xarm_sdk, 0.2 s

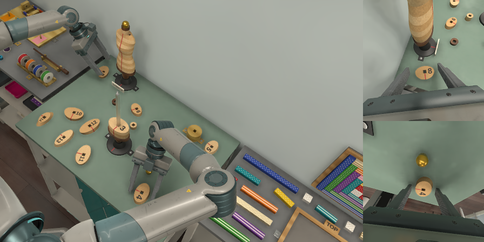R 459 -197 17, -50 -14 -86, 27 -96 0, 75. L 787 319 56, 20 -47 -86, -92 -40 0, 90. Base. Camera 51 -503 1199, 52 27 -81, 60 -79 13
right.set_servo_cartesian([459.4, -197.2, 17.3, -179.9, 31.2, 15.8])
right.set_gripper_position(501)
left.set_servo_cartesian([787.0, 318.7, 56.5, 179.8, -31.0, -66.5])
left.set_gripper_position(596)
base.move(0.0, 0.0, 0.0)

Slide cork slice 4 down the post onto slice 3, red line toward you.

right.set_servo_cartesian([459.5, -197.4, 17.1, -180.2, 30.9, 15.7])
right.set_gripper_position(329)
left.set_servo_cartesian([787.0, 318.7, 56.4, 179.8, -31.0, -66.4])
base.move(-0.1, -0.1, 0.0)
